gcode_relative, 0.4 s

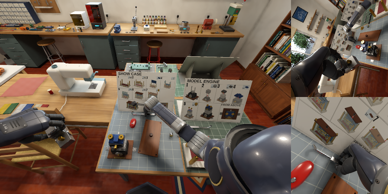R 567 -196 20, -9 15 -98, 92 -36 -14, 7, tips 15 31 124, 15 62 125, 6 43 74, -10 40 66, -21 39 60. L 382 200 366, 37 -1 -93, -39 91 -16, 30, tips 15 -23 124, 23 -69 125, 6 -69 125, -10 -43 56, -22 -42 51. Base. Head -20 47. Camera 109 -27 721, 64 -24 -73, -34 -94 0

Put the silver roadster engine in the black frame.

T1 G91 G1 X0.0 Y0.0 Z0.0 A0.0 B0.0 C0.0 S0.0
T1 M100 (thumb) 0.1 7.0 -1.8
T1 M100 (index) 1.3 -6.0 -1.4
T1 M100 (middle) 0.1 0.0 -1.1
T2 G91 G1 X0.0 Y0.0 Z0.0 A0.0 B0.0 C0.0 S15.5
